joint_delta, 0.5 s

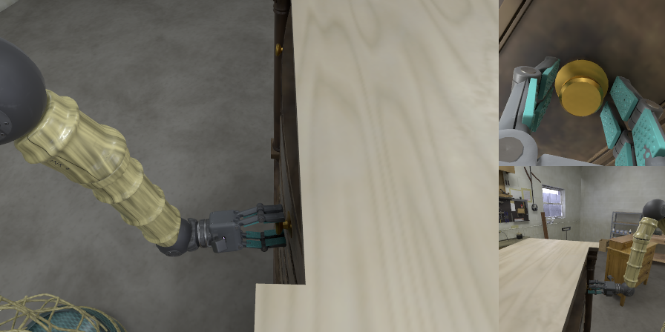R joints 134 32 -26 119 -160 -85 62, 596 -763 84, 50 -87 1, -35 -22 -91, 57. Torso joints 762. Camera 288 -892 772, 51 30 -81, 43 -90 -6

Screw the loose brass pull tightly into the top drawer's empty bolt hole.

R392330410500573586190500 T499
